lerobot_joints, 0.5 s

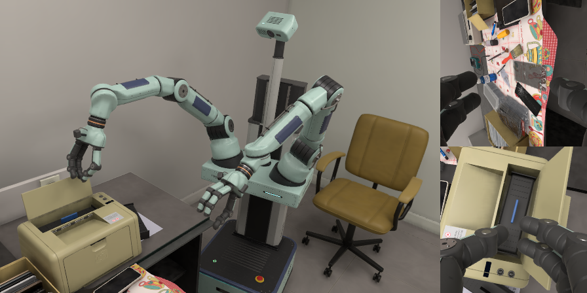R joints -2 44 -19 45 -25 74 63, 831 -399 299, 42 -5 -91, -9 -100 1, 11, tips 0 -18 176, 15 16 178, -15 16 178. L joints -13 28 3 112 -131 19 107, 737 73 245, 77 -22 -59, -57 16 -80, 90, tips 0 57 177, 15 -55 178, -15 -55 178. Torso joints 407. Camera 1659 482 947, -84 -36 -41, -43 90 8
{"right_j1.pos": -2.4, "right_j2.pos": 44.5, "right_j3.pos": -19.2, "right_j4.pos": 45.1, "right_j5.pos": -24.8, "right_j6.pos": 74.5, "right_j7.pos": 62.6, "right_grip.pos": 7, "right_thumb_x.pos": 0.0, "right_thumb_y.pos": -17.6, "right_thumb_z.pos": 176.4, "right_index_x.pos": 15.2, "right_index_y.pos": 16.2, "right_index_z.pos": 178.0, "right_middle_x.pos": -15.2, "right_middle_y.pos": 16.1, "right_middle_z.pos": 177.6, "left_j1.pos": -13.1, "left_j2.pos": 28.0, "left_j3.pos": 3.2, "left_j4.pos": 111.9, "left_j5.pos": -131.0, "left_j6.pos": 18.8, "left_j7.pos": 106.6, "left_grip.pos": 59, "left_thumb_x.pos": 0.0, "left_thumb_y.pos": 57.3, "left_thumb_z.pos": 176.8, "left_index_x.pos": 15.2, "left_index_y.pos": -54.9, "left_index_z.pos": 178.1, "left_middle_x.pos": -15.2, "left_middle_y.pos": -54.9, "left_middle_z.pos": 178.1, "t1.pos": 407.5}

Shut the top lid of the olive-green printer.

{"right_j1.pos": 15.5, "right_j2.pos": 44.7, "right_j3.pos": -10.4, "right_j4.pos": 33.4, "right_j5.pos": -18.0, "right_j6.pos": 91.3, "right_j7.pos": 32.3, "right_grip.pos": 8, "right_thumb_x.pos": 0.0, "right_thumb_y.pos": -17.9, "right_thumb_z.pos": 176.5, "right_index_x.pos": 15.2, "right_index_y.pos": 16.7, "right_index_z.pos": 178.2, "right_middle_x.pos": -15.2, "right_middle_y.pos": 16.5, "right_middle_z.pos": 177.7, "left_j1.pos": -13.1, "left_j2.pos": 28.0, "left_j3.pos": 3.3, "left_j4.pos": 112.0, "left_j5.pos": -131.1, "left_j6.pos": 18.9, "left_j7.pos": 106.6, "left_grip.pos": 59, "left_thumb_x.pos": 0.0, "left_thumb_y.pos": 57.1, "left_thumb_z.pos": 176.8, "left_index_x.pos": 15.2, "left_index_y.pos": -54.6, "left_index_z.pos": 178.1, "left_middle_x.pos": -15.2, "left_middle_y.pos": -54.5, "left_middle_z.pos": 178.1, "t1.pos": 407.5}
